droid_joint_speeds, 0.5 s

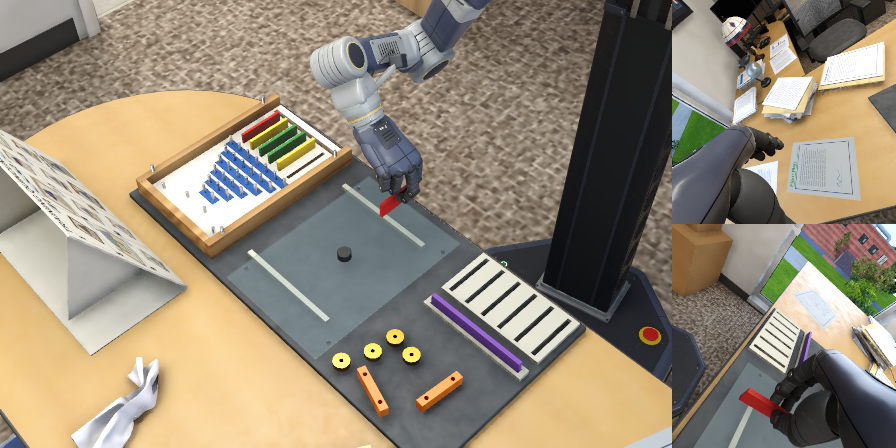R joints 90 29 -75 113 71 -104 -64, 335 -223 124, 1 4 -100, 21 98 4, 1, tips 15 39 124, 24 54 125, 6 55 125, -10 43 56, -22 42 51. L joints 74 82 -32 115 83 -115 29, 371 334 413, 0 0 -100, -100 0 0, 96, tips 15 12 123, 21 -106 124, 4 -106 125, -13 -107 122, -28 -104 102. Torso joints 554. Base. Camera 1179 297 1189, -52 -40 -76, -58 82 -4

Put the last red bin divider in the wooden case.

[0.23, 0.40, 0.31, -0.58, 0.33, -0.25, -0.67, 1.00, 0.000, 0.000, 0.000, 0.000, 0.000, 0.000, 0.000, 0.000, 0.000, 0.000, 0.000, 0.000, 0.000, 0.000, 0.000, 0.00, 0.00, 0.00, 0.00, 0.00, 0.00, 0.00, 0.00, 0.000, 0.000, 0.000, 0.000, 0.000, 0.000, 0.000, 0.000, 0.000, 0.000, 0.000, 0.000, 0.000, 0.000, 0.000, 0.000, 0.000, 0.000, 0.000]
